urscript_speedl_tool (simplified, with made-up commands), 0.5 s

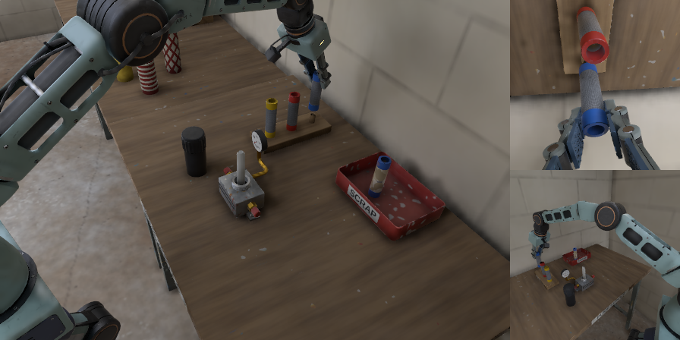R 167 504 874, 36 87 35, -70 0 72, 26. Base. Camera 662, 1 68 73, 100 -2 0

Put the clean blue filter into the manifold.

speedl(in_tool([-0.062, -0.008, -0.205, -0.03, 0.00, -0.04]), a=5)
rq_move(232)
set_base([0.000, 0.000, 0.000])
